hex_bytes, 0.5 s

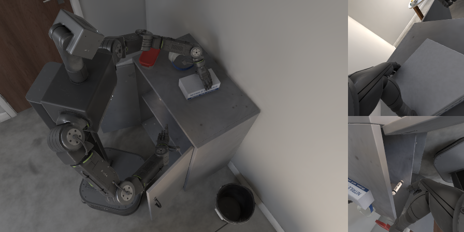R 18 1281 671, 5 -14 99, 1 99 14, 81, tips 13 -10 103, 18 89 104, 3 90 105, -11 90 102, -24 88 86. L 220 1269 986, 10 99 11, -47 -5 88, 81, tips 11 29 91, 18 -104 94, 4 -105 95, -11 -104 93, -24 -97 79. Camera 2223, 4 86 51, 100 -5 0

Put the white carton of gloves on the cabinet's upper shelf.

7FF8008018007FF800000800800800800800800800800800800800800800800800A5F8307B37828174BE0008008008008008008008008008007F6804802800800800
